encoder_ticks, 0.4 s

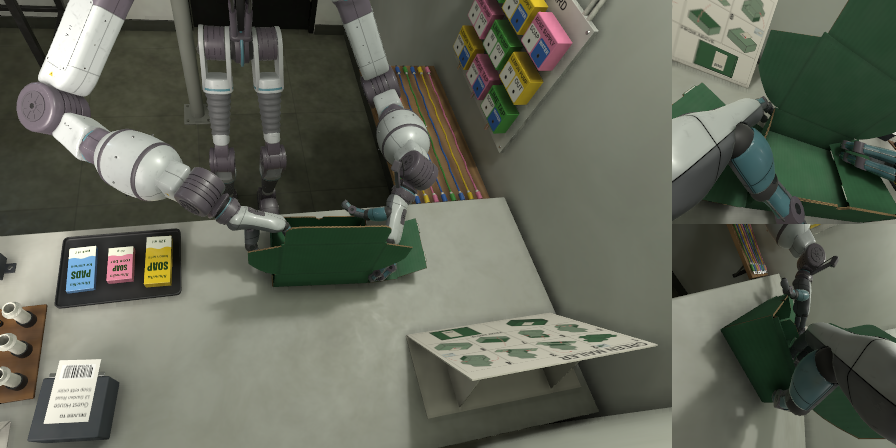R joints 55 36 -53 105 59 -38 -57, 713 19 60, 64 20 -74, -7 98 20, 40, tips 21 30 152, 30 90 154, 6 90 154. L joints 24 28 0 105 63 -60 38, 680 221 55, 6 -83 -55, -98 -17 14, 119, tips 25 45 130, 32 -162 129, 6 -159 132. Torso joints 509. Base. Camera 1132 -73 1005, -46 23 -86, 19 97 16
2678,2457,1448,3247,2724,1617,1404,40,21,30,152,30,90,154,6,90,154,2326,2364,2049,3245,2762,1360,2475,119,25,45,130,32,-162,129,6,-159,132,509,0,0,2048

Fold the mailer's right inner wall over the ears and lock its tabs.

2608,2418,1481,3300,2400,1565,1522,33,21,34,152,30,86,154,6,88,154,2323,2358,2049,3237,2771,1373,2454,119,18,41,132,32,-157,132,6,-159,132,509,0,0,2048
